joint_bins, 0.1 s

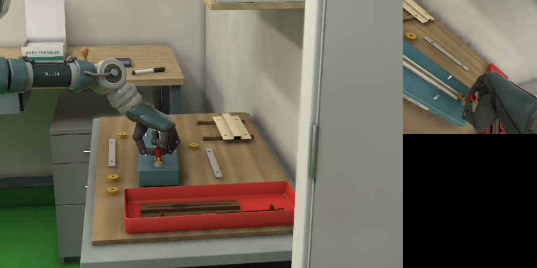R joints -4 61 -14 108 34 -50 33, 474 -353 78, 2 -5 -100, 100 -3 2, 4, tips 18 33 106, 18 59 107, 7 45 63, -10 43 56, -22 42 51. Torso joints 792. Base. Camera 415 -1785 623, 10 94 -32, 99 -11 0

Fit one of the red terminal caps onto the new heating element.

128 127 127 127 126 129 128 0 128 128 128 128 128 128 128 128 128 128 128 128 128 128 128 128 128 128 128
